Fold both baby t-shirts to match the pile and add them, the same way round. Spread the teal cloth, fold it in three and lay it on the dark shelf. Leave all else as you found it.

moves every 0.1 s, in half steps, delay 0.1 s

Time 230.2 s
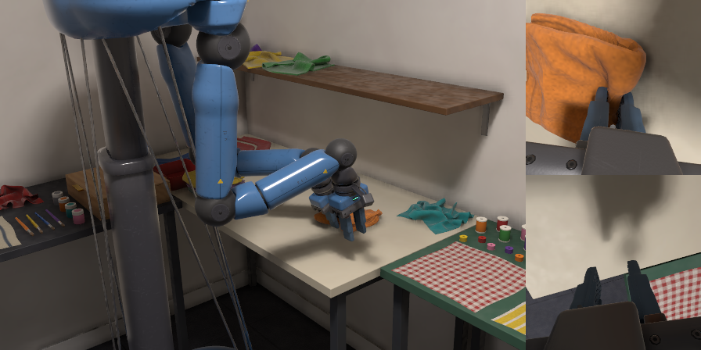C520 R548674599517598513579479557032e464637570 L544692656533591524428541443015e448636666

L505506503502500498493
L503506504500500500495
L500504502500500502495
hold
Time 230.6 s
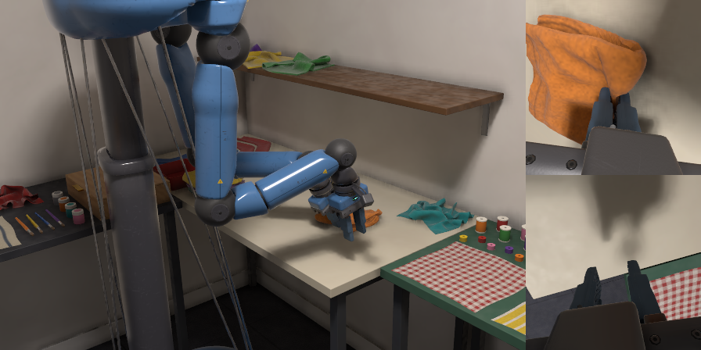C520 R548674599517598512579479557032e464637570 L544692656536590526430544444007e447636666

hold
hold
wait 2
R500496500 L498500500
R500488500e500488500 L498492500e498488500
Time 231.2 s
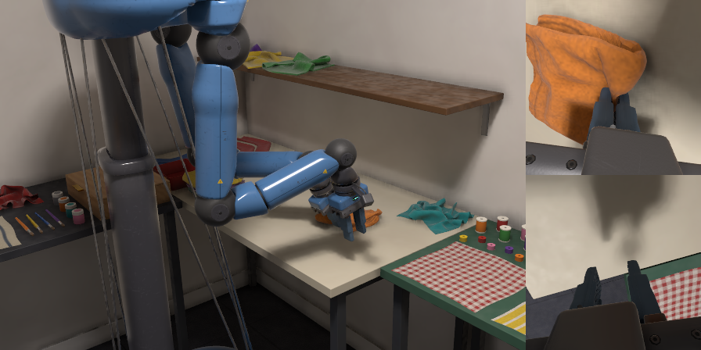C520 R548674599517598512579479557032e464637570 L544692656536590526430544444006e448636666

R500474500e500472500 L500478500e500474500
R500464500e500462500 L500466500e500462500
R500454500e502460500 L500454500e498460500
R500450500e502460500 L500450500e498460500
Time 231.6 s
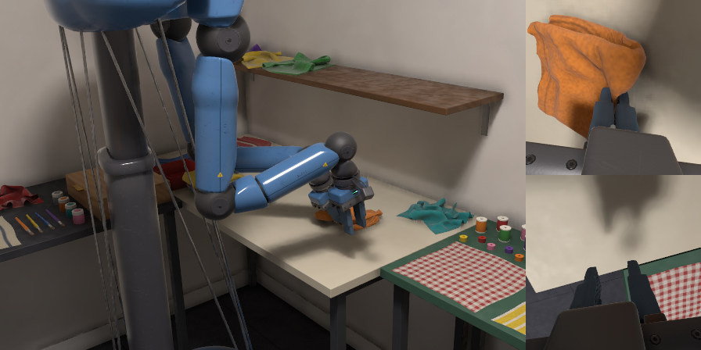C520 R548669599517598512579479557032e464632570 L544687656535590526429544444006e448631666

R500454500e502460500 L500452500e498460500
R500458500e500460500 L500456500e498460500
R500460500e500460500 L500460500e498460500
R500460500e500460500 L500460500e498460500
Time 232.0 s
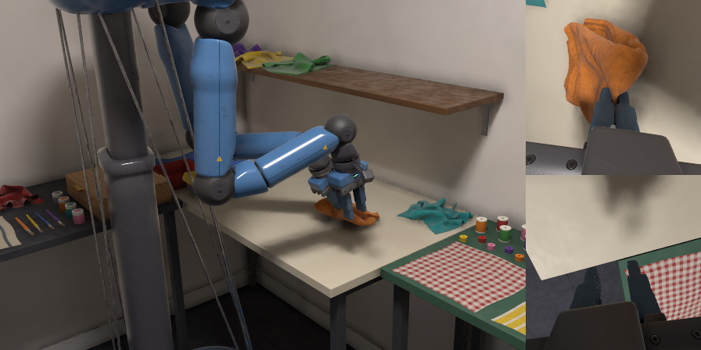C520 R548659599517598512579479557032e465623570 L544678656535590526429544444006e448622666

R500462500e500460500 L500460500e498460500
R498462500e500460500 L500460500e498460500
R498462500e498460498 L500462500e498460500
R500462500e500460500 L500462500e498460500
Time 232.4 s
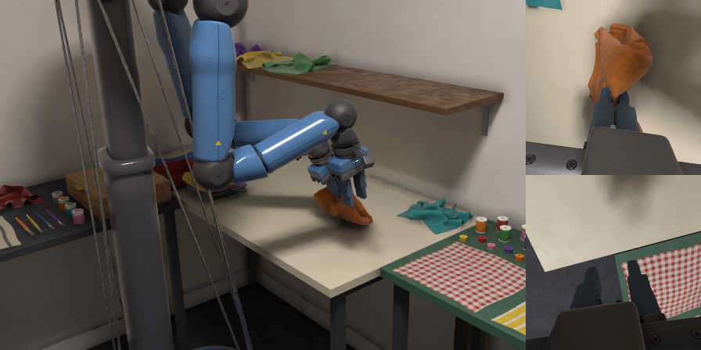C520 R548649599517598512579479557032e465614570 L544668656535590526429544444006e448613666

R500460500e500460500 L500460500e498460500
R500460500e500460500 L500460500e498460500
R500464500e498460500 L500462500e498460500
R500472500e496460499 L500472500e498460500
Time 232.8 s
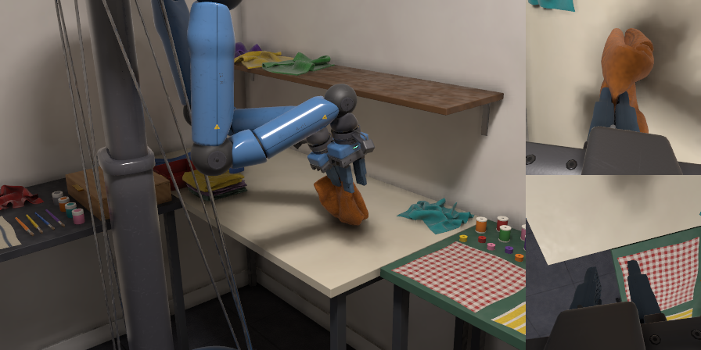C520 R548640599517598512579479557032e465605570 L544659656535590526429544444006e448604666

R500484500e496474499 L500486500e498474500
hold
L500498500
hold
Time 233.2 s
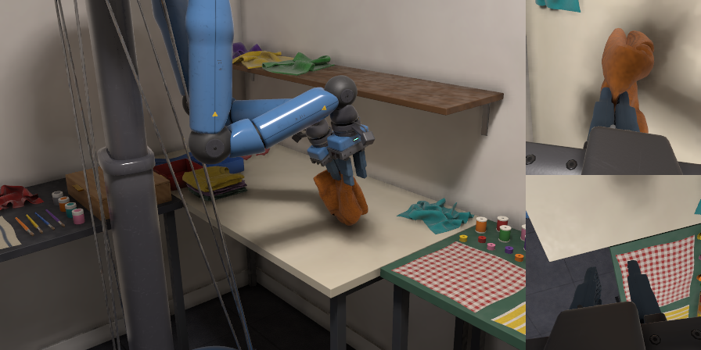C520 R548637599517598512579479557032e464599569 L544656656535590526430544444006e448598666

hold
hold
hold
hold
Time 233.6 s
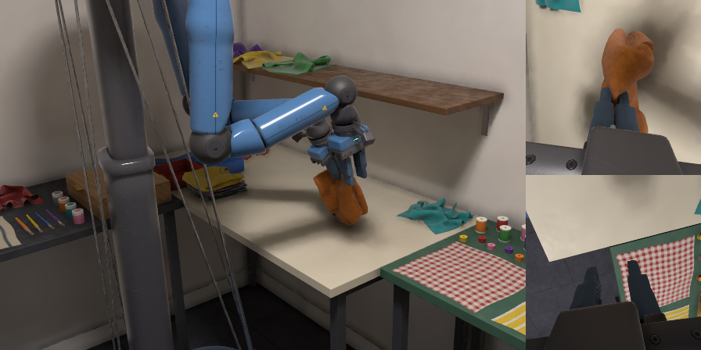C520 R548637599517598512579479557032e464599570 L544655656535590526429544444006e448599666

hold
hold
L500496500
L498494500498496498500
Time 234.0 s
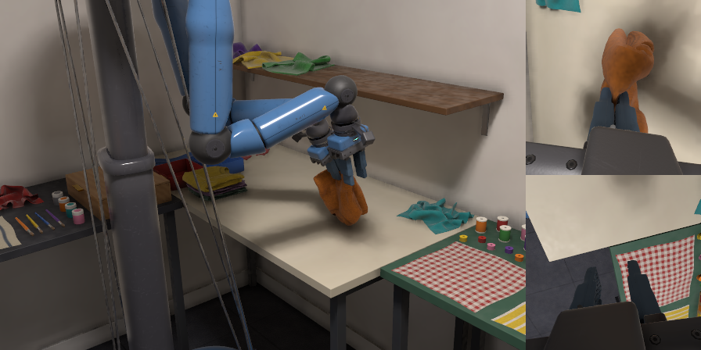C520 R548637599517598512579479557032e464599570 L544655656535590526429544444006e448599666

L496492503496492499500
L495488505494490499500
L495484507493486497500
L493482507493482497500
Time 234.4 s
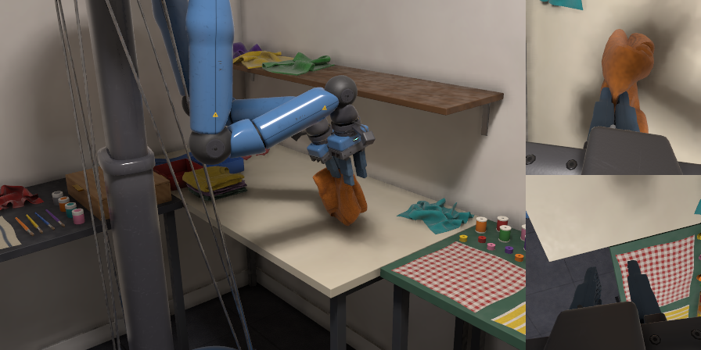C520 R548637599517598512579479557032e464599570 L544653657534590525433542439006e447599667

L491480508491480498500
L492478510489478498500
L492478510489476498500
L492480512489476498500
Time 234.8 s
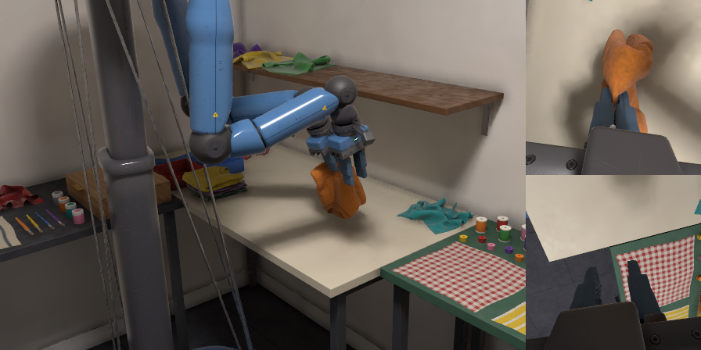C520 R548637599517598513579479557032e464599570 L542649659533591524444539427006e446599667

L490480512489476498500
L490480510487476498500
L490482510487474498500
L492484512489474498500
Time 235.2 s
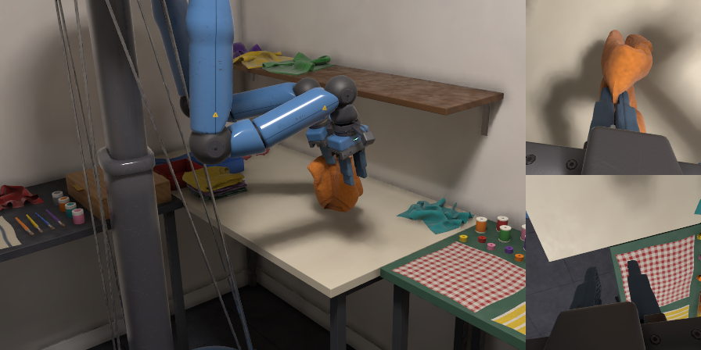C520 R548636599517598513579479557032e464599570 L540645661530593521459533415006e446599668

L492488512491476498500
L490490512491476498500
L490490512492474500500
L490490512492474500500
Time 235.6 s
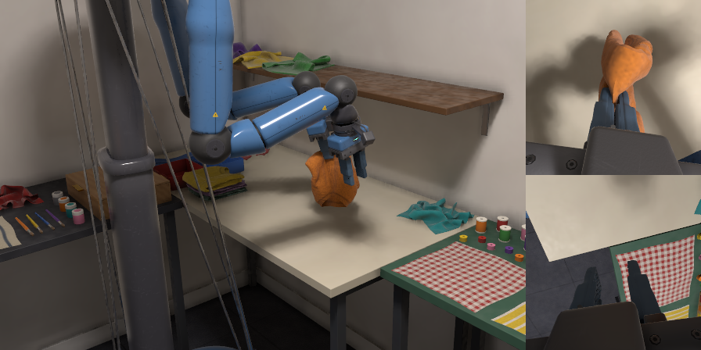C520 R548636599517598512579479557032e464599570 L538642664527594520477526406006e445599669

L489492514492472500500
L487492517492470500500
L487492517489470498500
L487492517489470498500
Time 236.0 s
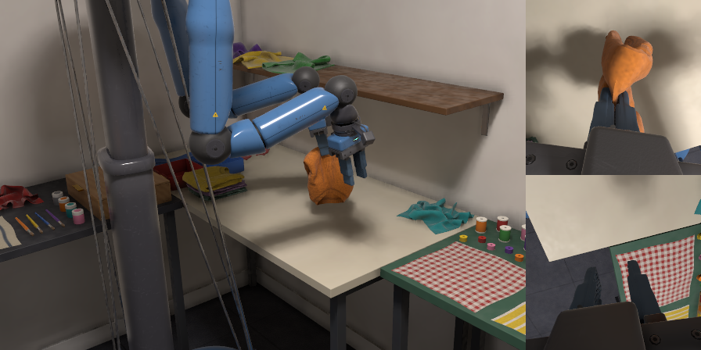C520 R548636599517598512579479557032e464599570 L536640667523595519498520402006e445599669

L485492517490468500500
L487492517492468500500
L487494517492468500500
L487494515490470500500
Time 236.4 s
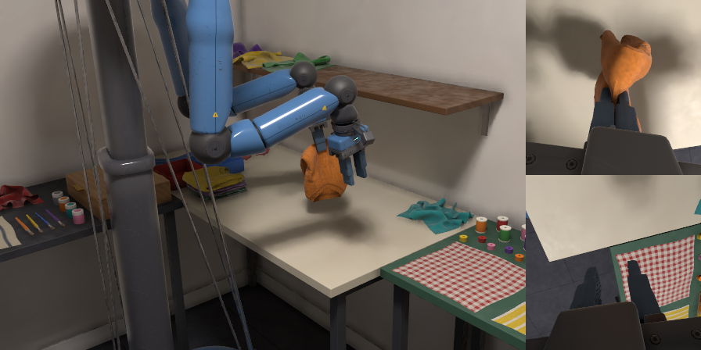C520 R548636599517598512579479557032e464599570 L533638671520597517522512403006e444599670

L492496510494482499500
hold
hold
hold
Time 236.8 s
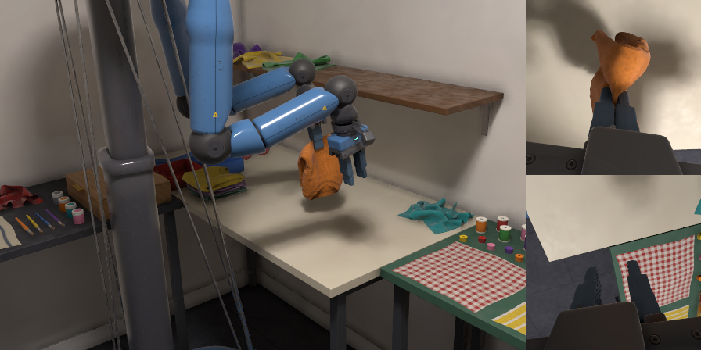C520 R548636599517598512579479557032e464599570 L531638673518597515536508407006e443599671

hold
hold
hold
hold
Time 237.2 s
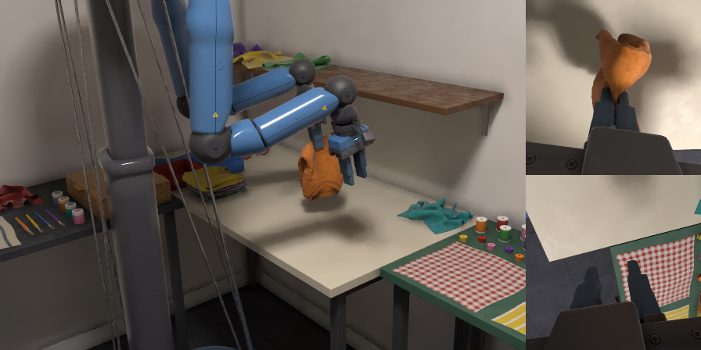C520 R548636599517598512579479557032e464599570 L531638673518597515535508407006e443599671

hold
hold
L494496509496486499500
L487494517492472500500
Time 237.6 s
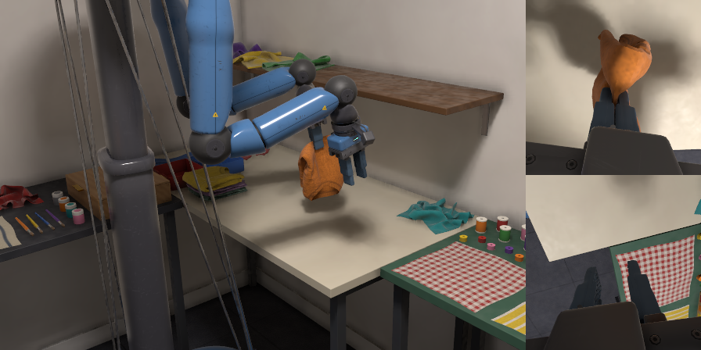C520 R548636599517598512579479557032e464599570 L531638673518597515535508407006e443599671

L485496519490468500500
L487496517489468498500
L487496517491470498500
L487496517492470500500
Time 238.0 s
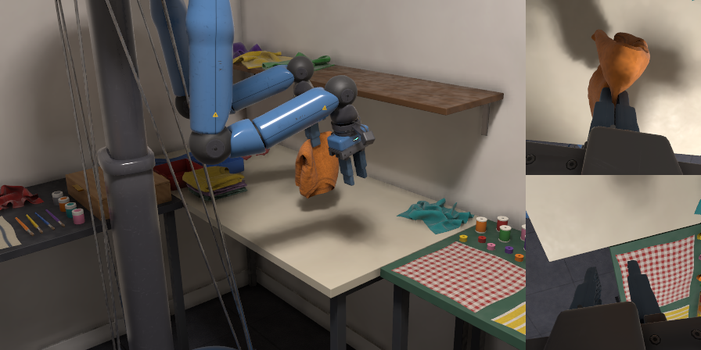C520 R548636599517598512579479557032e464599570 L528637677516598512556501417006e442600671

L487496517494470499500
L487496517494468499500
L487498519494466499500
L488498521496466499500
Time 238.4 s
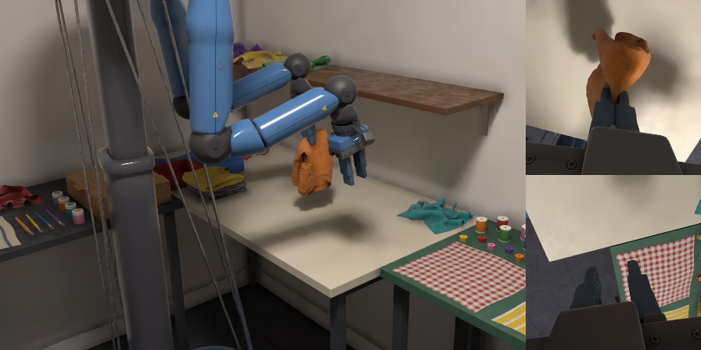C520 R548636599517598513579479557032e464599570 L525636681514599510574496433006e440600672

L486496523496466499500
L486496523496464499500
L486496523496464499500
L486498523494464499500
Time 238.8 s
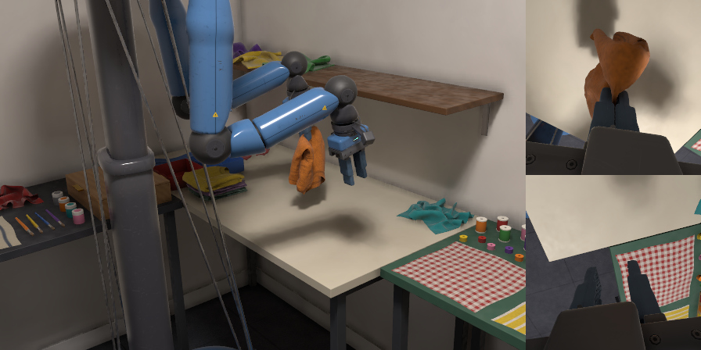C520 R548636599517598512579479557032e464599570 L522636686512599509589493455005e439600672

L486498523494464499500
L488498521496466499500
L488498521496466499500
L488498521496468499500
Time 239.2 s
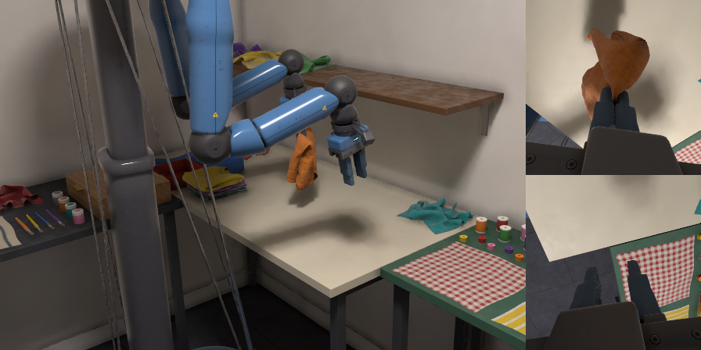C520 R548636599517598512579479557032e464599570 L520635691511599508598491481005e438600673

L490496520496470499500
L491496518496472499500
L493498516496476499500
L492500514498478500500
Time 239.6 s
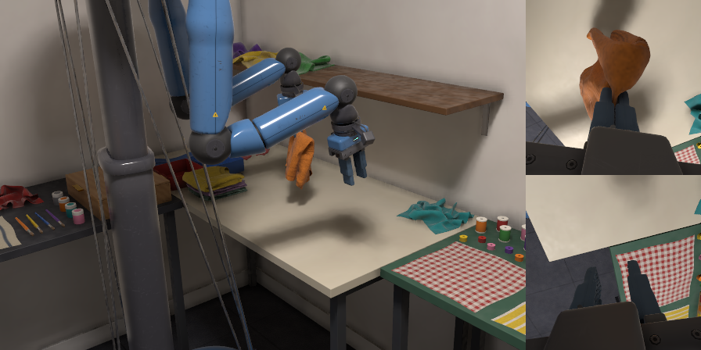C520 R548636599517598512579479557032e464599570 L517635695510599507599490505005e437600673

L492498512498482500500
L494498509498486500500
L497500507498490500500
L499500504500494498500
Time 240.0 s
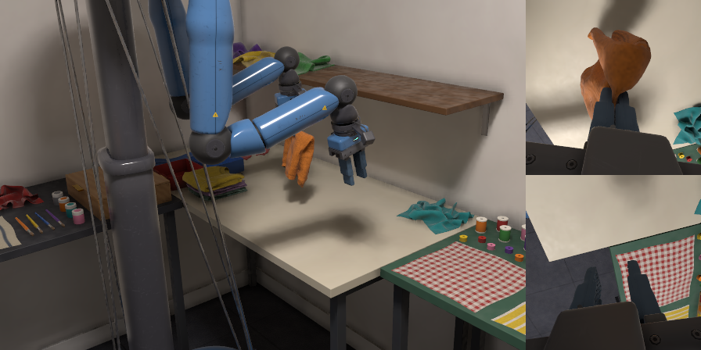C520 R548636599517598512579479557032e464599570 L516635698509599506598490518005e437600673

L498498502500496498500
hold
hold
hold
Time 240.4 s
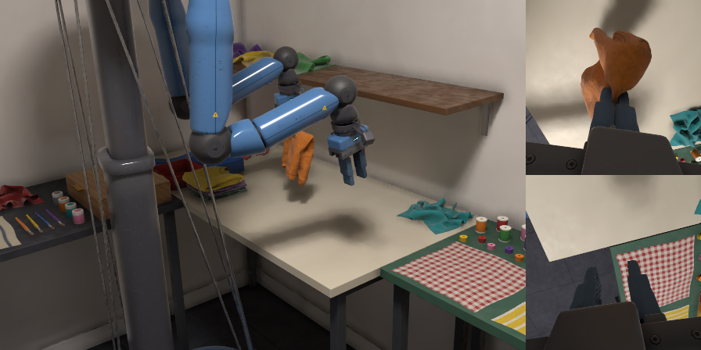C520 R548636599517598512579479557032e464599570 L515635699509599506597490523005e437600673

hold
hold
hold
B499501504
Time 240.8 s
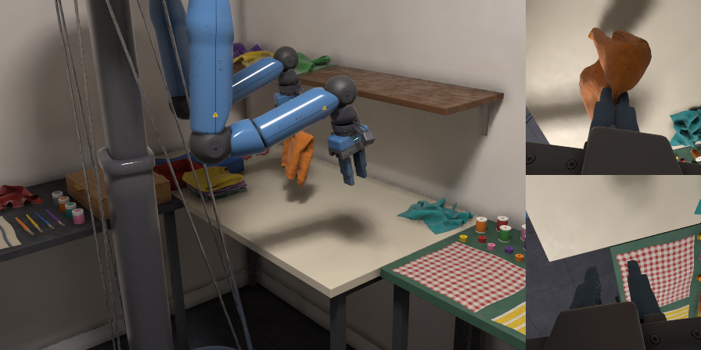C520 R548636599517598512579479557032e464599570 L515635699509599506597490523005e437600673

B495503516
R498500500 B489506532
B483509547
B480510557
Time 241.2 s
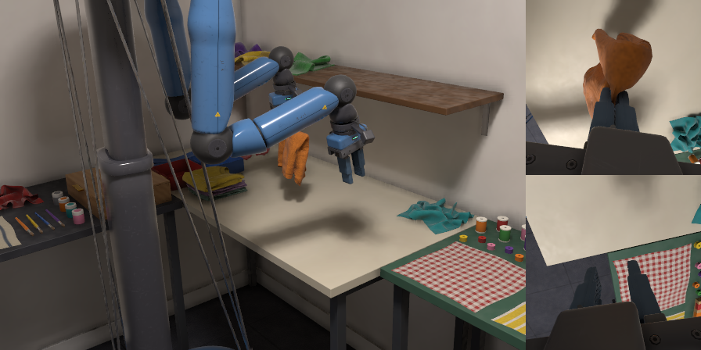C520 R547637604516598514576479561032e464599571 L509635703508599507596490527005e431600673

L492498502 B478511564
B477511566
B478511563
B481509556
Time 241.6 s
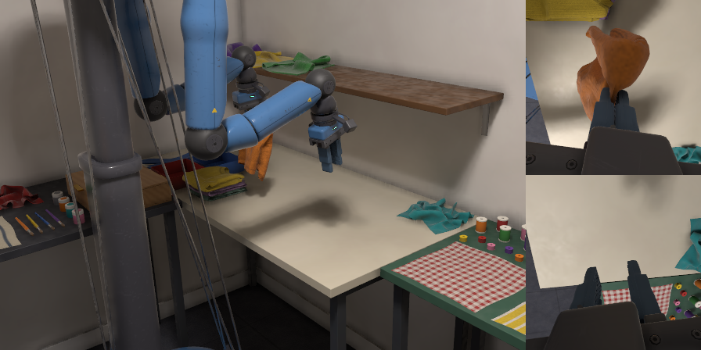C520 R535636627513598516563479575032e461599578 L479635716508599508589490545005e409600672

B485507545
B490505530
B496503514
hold
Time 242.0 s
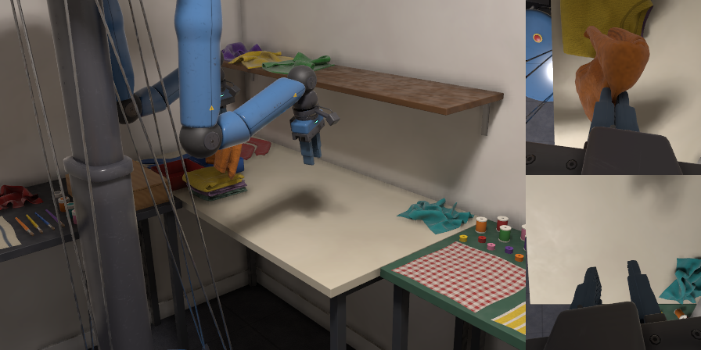C520 R524636640511598518552479583032e458599582 L456634721507599509581489557005e394600668

hold
hold
hold
L496498499500500500500
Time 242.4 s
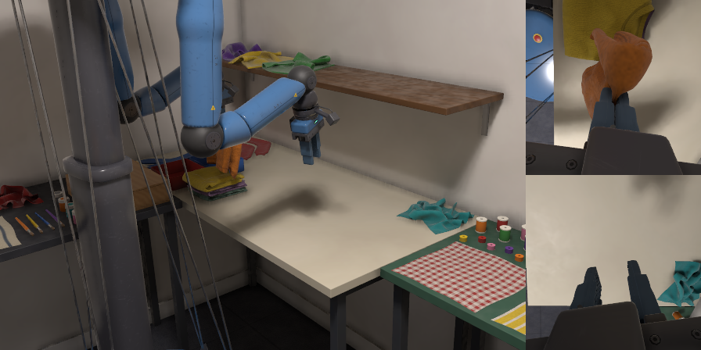C520 R525637641511598518551479583032e458599582 L457635722506599509581490558005e393600668

L496498499
hold
hold
hold
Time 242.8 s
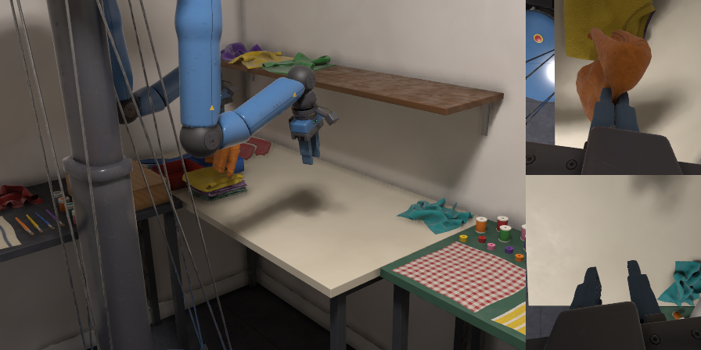C520 R524636641511598518551479583032e458599582 L456635721506599509581490558005e393600668

hold
hold
hold
hold
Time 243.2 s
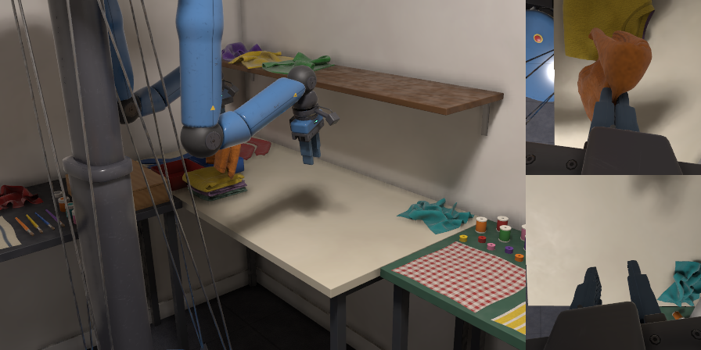C520 R524637641511598518551479583032e458599582 L456635721506599509581490558005e393600668

hold
hold
L506500509
L512500520
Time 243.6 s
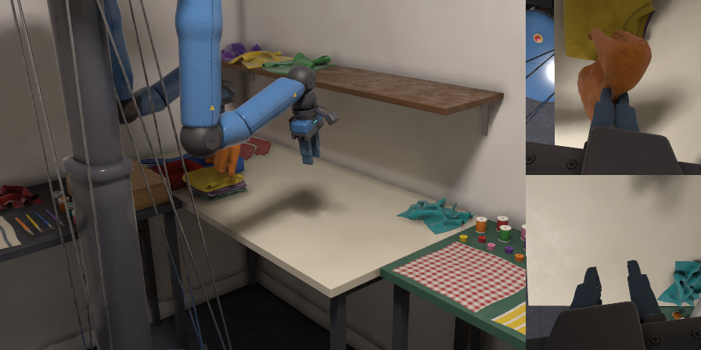C520 R524637641511598518551479583032e458599582 L456635721506599509581490558005e393600668

L519500535
L526500548498500498500
L532500559
L535500565
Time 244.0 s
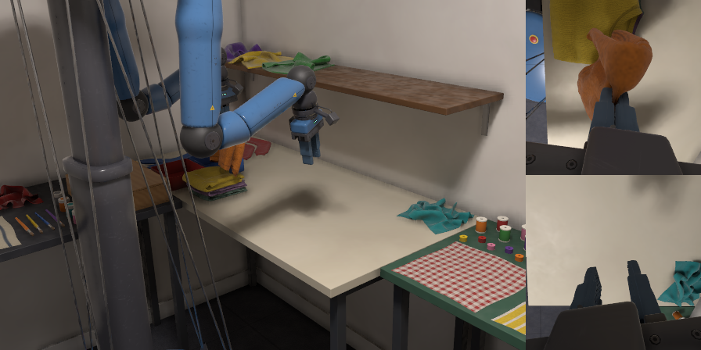C520 R524637641511598518551479583032e458599582 L460635729507599508581490558005e399599673

L538500568500500498500
L537500566
L534500559500500498500
L528500552
